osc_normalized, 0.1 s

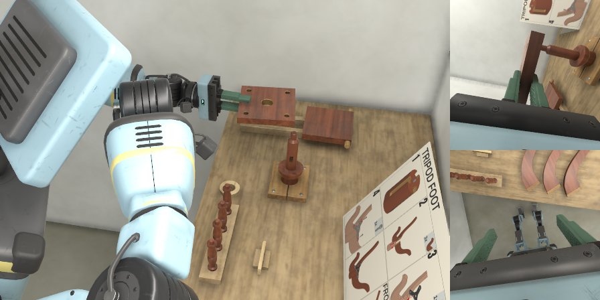R 363 -39 359, 0 0 -100, 0 -100 0, 110. L 606 432 211, 90 -43 0, 0 0 -100, 18. Base. Camera 371 -685 1018, 12 76 -64, 99 -16 0

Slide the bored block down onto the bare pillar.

[0.000, 0.000, 0.000, 0.000, 0.000, 0.000, -1.00, 0.090, -0.083, -0.008, -0.005, 0.006, -0.036, 1.00, 0.000, 0.000, 0.000]
